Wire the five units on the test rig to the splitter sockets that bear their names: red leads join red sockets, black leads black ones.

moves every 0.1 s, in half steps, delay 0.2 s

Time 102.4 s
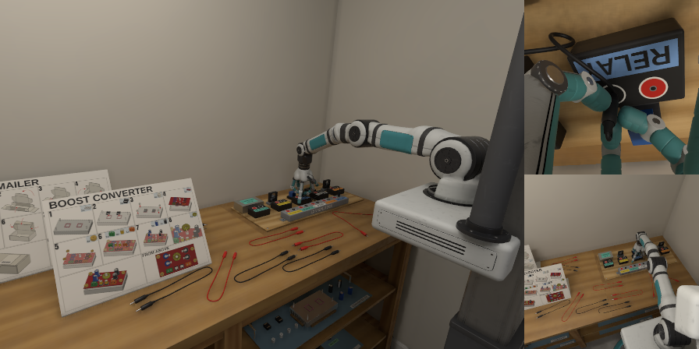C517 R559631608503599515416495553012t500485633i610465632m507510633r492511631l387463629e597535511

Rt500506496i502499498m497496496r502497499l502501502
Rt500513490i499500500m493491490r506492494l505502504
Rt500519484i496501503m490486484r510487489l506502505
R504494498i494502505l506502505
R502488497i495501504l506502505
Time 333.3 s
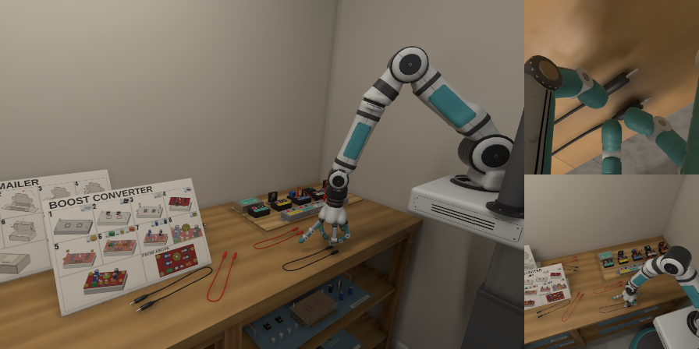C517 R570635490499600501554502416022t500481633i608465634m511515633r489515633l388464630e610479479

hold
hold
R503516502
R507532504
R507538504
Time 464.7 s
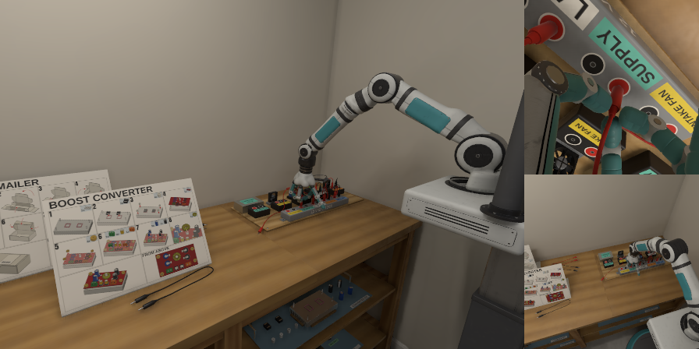C517 R553625568498599511411504454011t500487632i613463629m508511633r492511633l387463629e609495508

Rt500505500m500500499r503497499
Rt500502498m498497498r503497497
Rt500504497i498501502m496495497r504495496l504501503
Rt500504496i497501503m496495497r504494495l506502505
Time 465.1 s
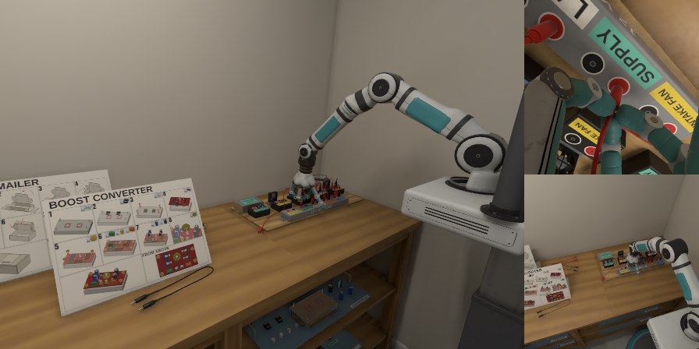C517 R553625568498599511411504454005t500491633i613463629m507509633r493509634l387463629e609495508

R499500497t500505496i496502504m496496497l506502505
R498504496i496501504m496496496l505502504
R499508497t500506495m496495496r505494494l505502504
R504514498i497501502m495495496r506493494l505502504
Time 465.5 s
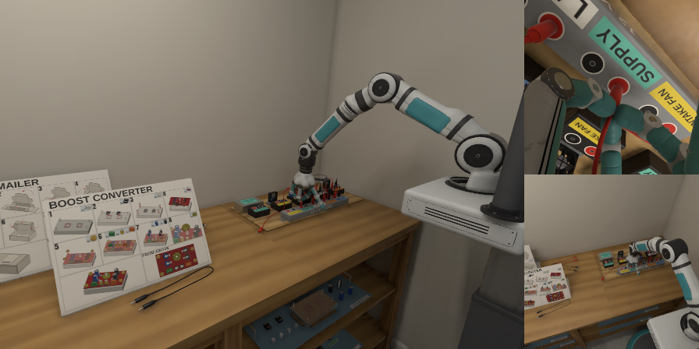C517 R553625568498599511411504454003t500492633i610464632m506507632r493508634l392465633e609495508

R506520499t500507495i498501502l504501503
R506526499t500508494i497501503m495494495r506493494l505501503
R504528501i495501503l504501503
R504534501t500509493i498501502m494494494r507492493l504501503
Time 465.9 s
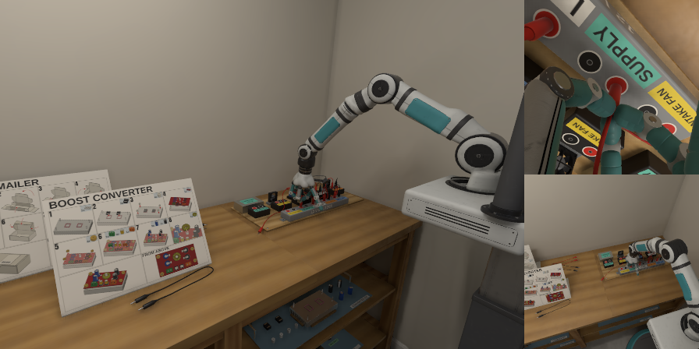C517 R552626568498599512411504454003t500491632i606466635m506507632r493508633l397467637e609496509

Ri498501502m494493495l503501502
Rt500510494i497501502m494493495r507491494l503501502
R504532501t500511494i499500501r508491494l503501501
Rt500511493m493492494r508491493l503501502
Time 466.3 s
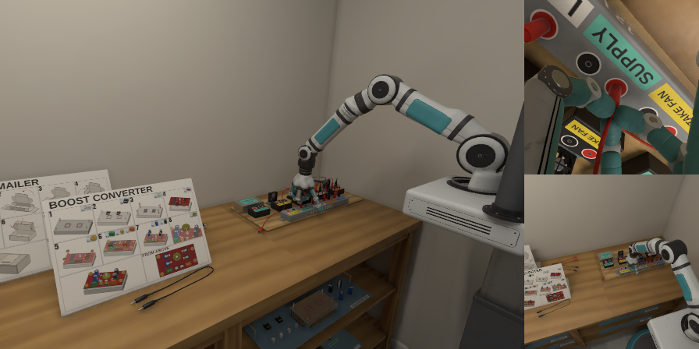C517 R552627568497599512411503454004t500491631i604466637m507507631r493508632l402468640e608497509

R504530501t500512493i498501501r508490493l503501502
R504518501t500512492i499501501r508490492l503501502
R504506501i499500500
R503502499t500507495i504499497m495495496r505494495l496499498
R501500498t500497499i508497494m501503499r499502498l488496492
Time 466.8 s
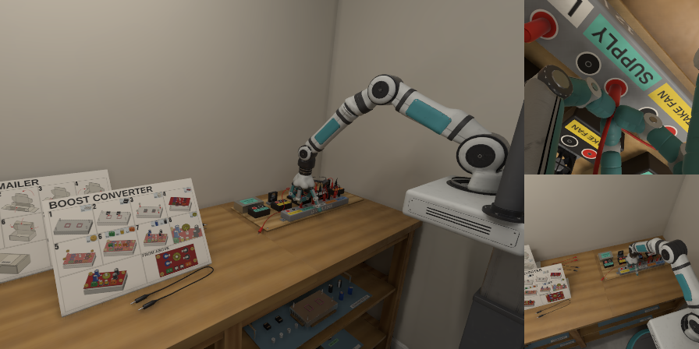C517 R552627568498599512411503454004t500491631i600468640m506507631r493508632l406469643e608496509

R501496498t500490501m505508501r495508500l487496491
R501492498t500497501i509497493m501503501r499502500l488496491
R503484499t500496502m502504502r498503502l489497491
R504478498t500496501i504499497m502504501r498503501
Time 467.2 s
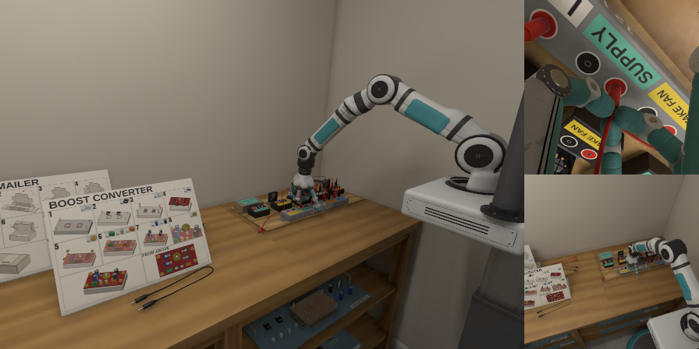C517 R552627567498599511411504454008t500488631i604466637m507509631r493509631l398467638e608496508

R503464499t500492500i504499496m505507500r495507500
R503454499t500490500m506508500r494509500
R503448499t500489500i504499496m507509500r493510500
R503450499t500489501i502499498m507509501r493510501
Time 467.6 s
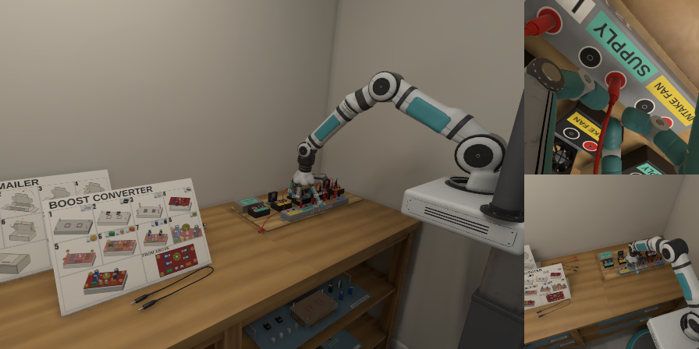C517 R552622567498599511411504454020t500481633i610465632m510515632r489514633l388464630e610493507

R503462499
R503476499i502499498m503504501r497504501
R503488499i504499496
hold
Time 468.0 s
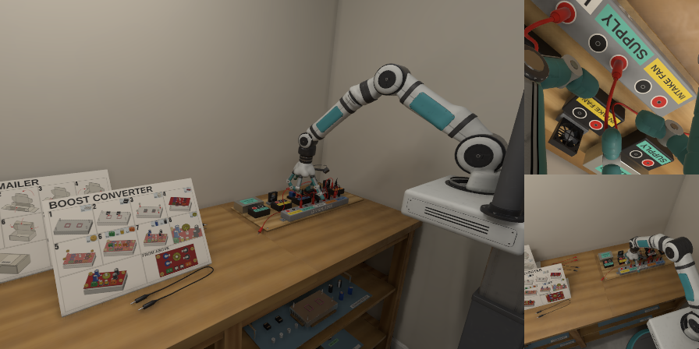C517 R552613567498599511411504454046t500469633i609465632m518525633r482525633l387464629e612488505

hold
R489500488498508499500t500502499i503499497m499499499r501499499
R473504472497518498500t500505499m497496499r503496499
R449512446495530497500t500508499m495493499r505493499
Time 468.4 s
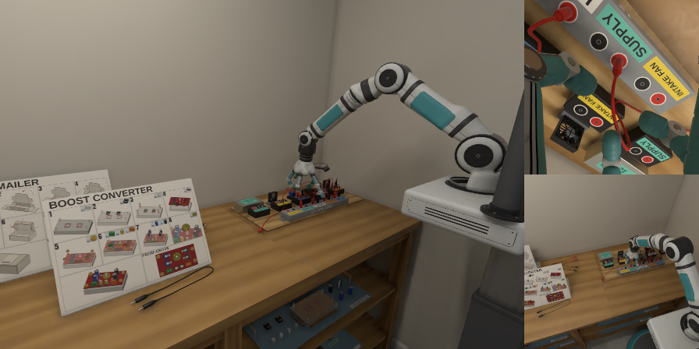C517 R552611567498599511411504454049t500467634i610465632m519526633r481526633l387464629e612487504

R428518427496542495500t500510500m494491500r507491500
R416526417496548495500t500507500m494492500r506492500
R413530414496550495500t500506500m497496500r503496500
R416532414496550492500t500501499m499500499r500499499
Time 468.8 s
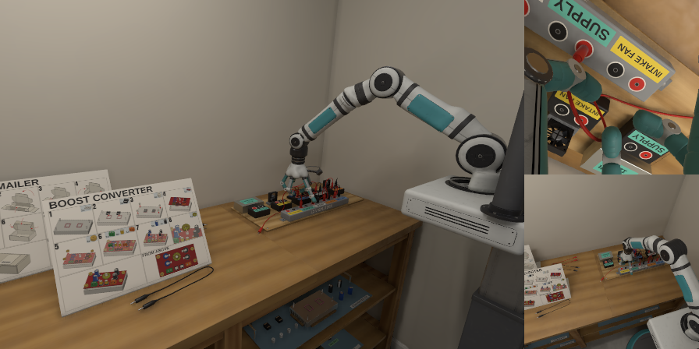C517 R542614557503600508404505473035t500475633i610465632m515520633r485521633l387464629e605492501

R416532414498550492500t500504498i502499498m498498498r502497498l502500502
R414532413498552492500t500501500i503499497m499499500r501499500l500499500
R416534414500550493500t500502499i502499498m499498499r502498499l501500501
R427540426500542493500t500507495i499500500m496494496r504495496l503501503
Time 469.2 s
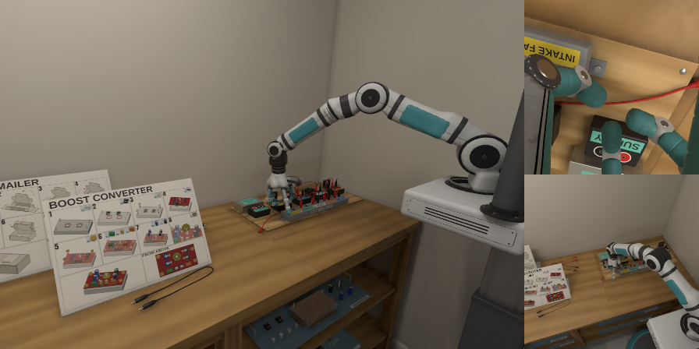C517 R523621538511599504401511510025t500480632i610465632m512517632r488517632l387464629e593505494

R441544441502536494500t500501500i503499497m500499500r500499500l500500499
R462544460499524497500t500503499i501500499m498497499r502497499l501501501
R481536478500512500500t500496504i506498494m502502503r498502503l498500498
R496520492t500497502i504499496
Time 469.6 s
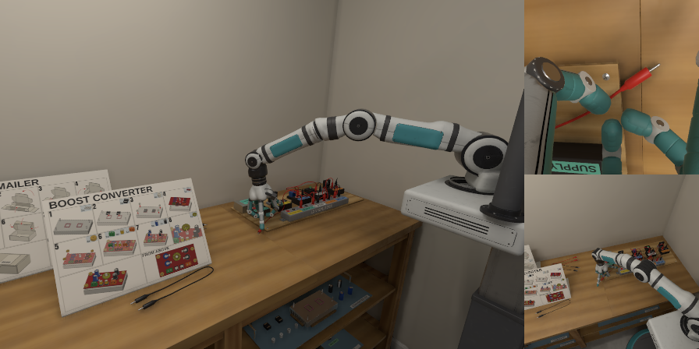C517 R507630522519598499411517541015t500485629i608465634m509513630r491513630l389464631e583528488

R501506498499502502500i503499498
hold
Ri504499496
Ri503499497l496498496
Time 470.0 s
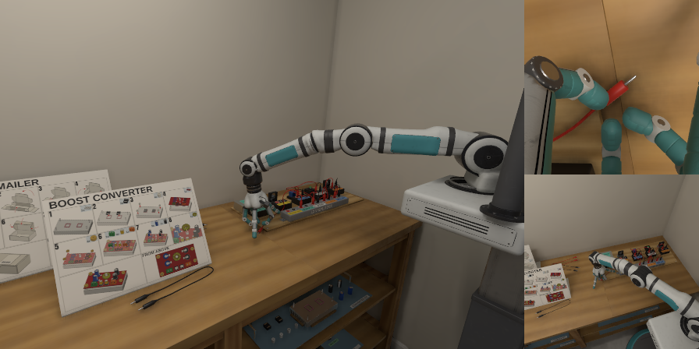C517 R504635519519598498413518546020t500482632i609465633m511514632r489514632l390465632e582537486

hold
hold
Rl499500498
hold
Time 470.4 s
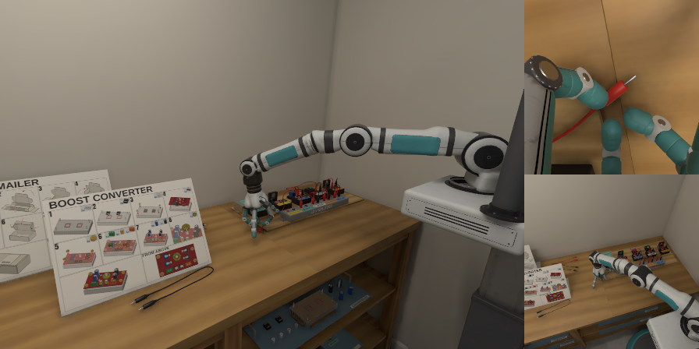C517 R504636519519598498413518547021t500481632i612464629m511514633r489515633l388464630e582537487

Rl499500499
Rl498499498
Rl498499498
R504502498l497499497
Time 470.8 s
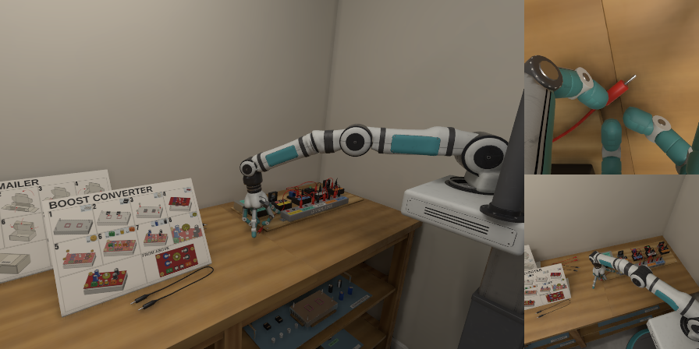C517 R504635519519598498413518547021t500481632i613464629m511514633r489515633l390464632e582537487

R504516498500496500500
R504530498
R504536498500496500500
R503528499
R506516499502498501500
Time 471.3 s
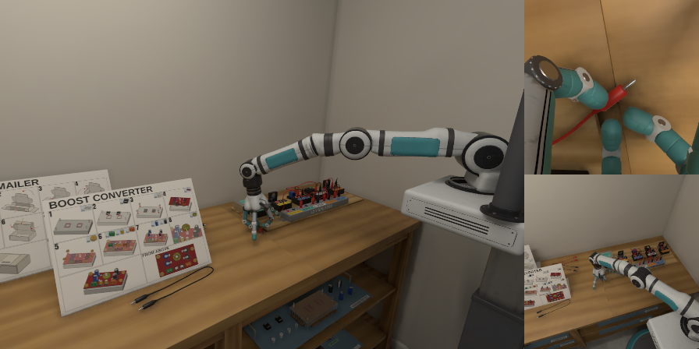C517 R504639519519598498412518545021t500481632i613464629m511514633r489515633l389464631e582541486

R506508499
hold
Rm500501501
Rt500501500r501499500
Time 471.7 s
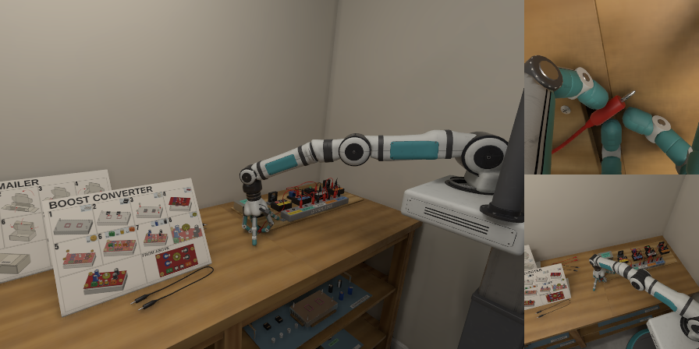C517 R504644519519598499412517544020t500481632i613464629m510514632r489515633l389464631e582546486

Rt500504500m498498501r503497500
Rt500505500m498497501r503496500
Rt500505500m498497501r503496500
Rt500505500m498497501r503496500
Rt500499500m497497501r500501500
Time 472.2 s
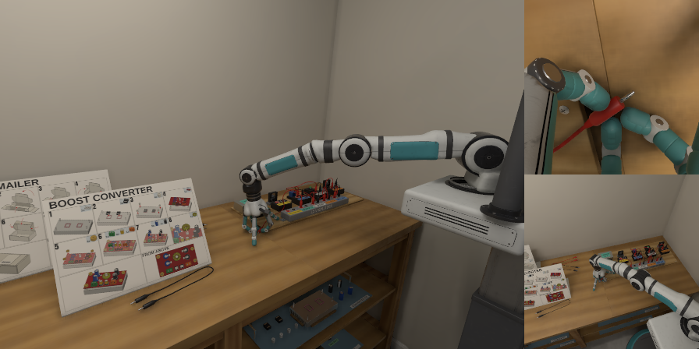C517 R504644519518598499412517544014t500485632i613464629m509512632r491512633l389464631e582546486

Rt500501499i499500501m499500500r501499499l498500498
Rt500502498i496501504m500500499r501498498l501500501
Rt500504498i494502505m500500499l502501502
Rl503501502
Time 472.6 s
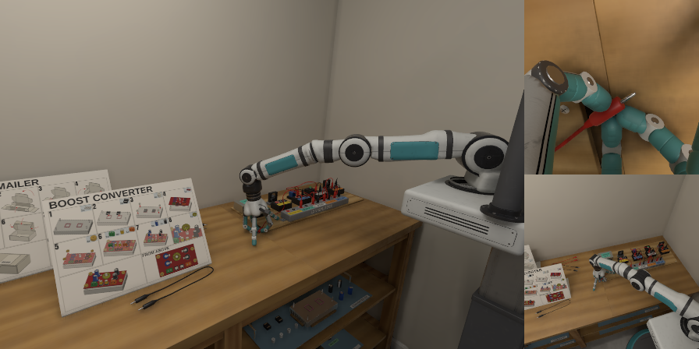C517 R504644519518598499412517544011t500485633i613464629m507510633r492511633l389464631e582546486

hold
Ri495502504l502500501
Ri495502504l505501503
hold
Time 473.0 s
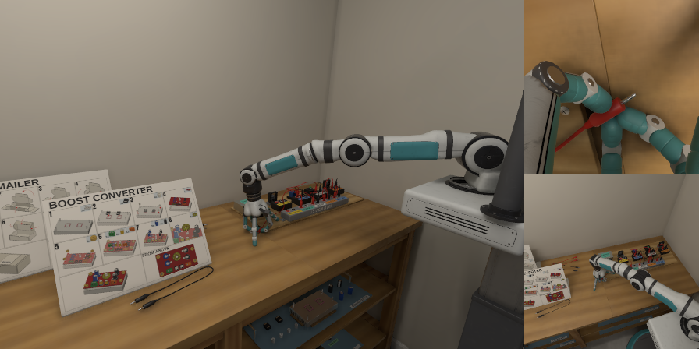C517 R504644519518598499412517544010t500486633i608465633m507510632r492511632l393465634e582546486

R506496499i495502504m500498499l504502503
R506492499
R504478501
R504458501
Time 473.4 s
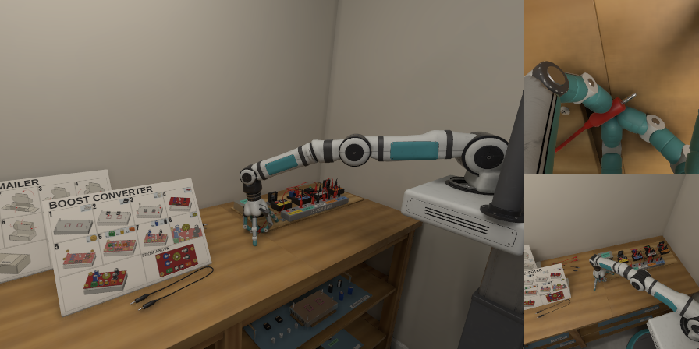C517 R504643519519598498412517544010t500487633i606466635m507511632r492511633l397467637e582546486

R512434503500492500500
R522416507499482502500
R540418520498466503500
R557432529497450505500
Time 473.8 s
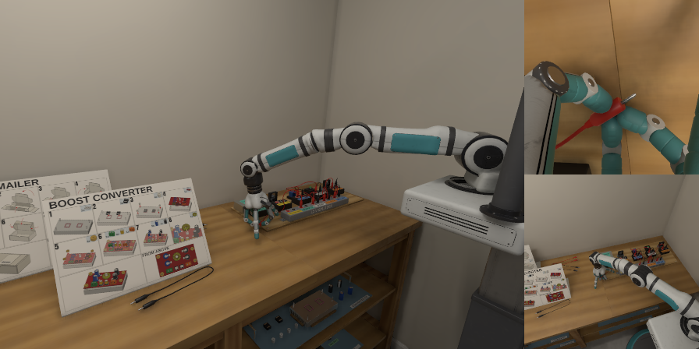C517 R505634520518598499410517540010t500487633i602467638m508510632r492511633l398467638e582536486

R572454539495436504500
R582474543495424504500
R588490548498418503500
R588496548501416503500
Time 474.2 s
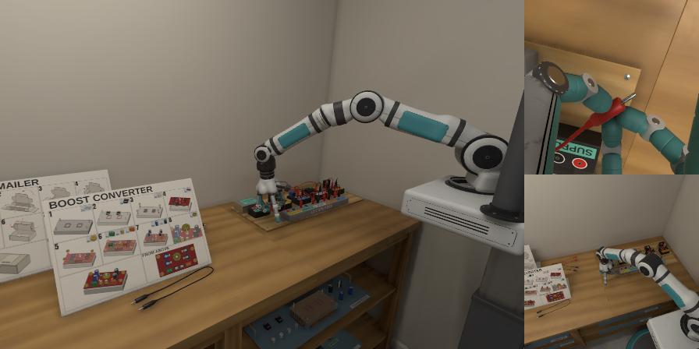C517 R517621527514599503401514501010t500487633i602467638m508510632r492511633l398467638e588510488

R588502548500416500500
R588504548501416498500
R576516542501428498500
R559530530501444498500r500498500l501500501
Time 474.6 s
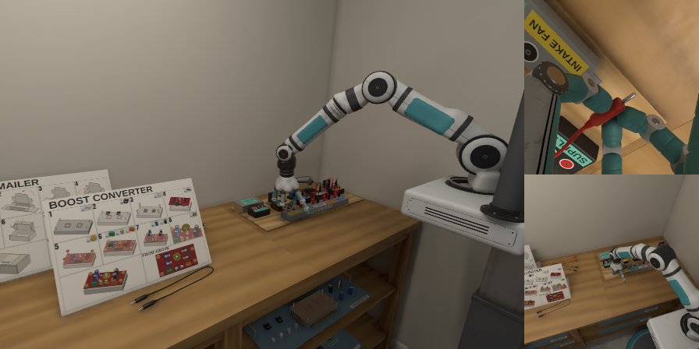C517 R535622537508599510419512443010t500487633i602467638m508510632r492511633l398467638e597495492

R538540519501464498500
R520538509503482499500
R508532503
R503526499
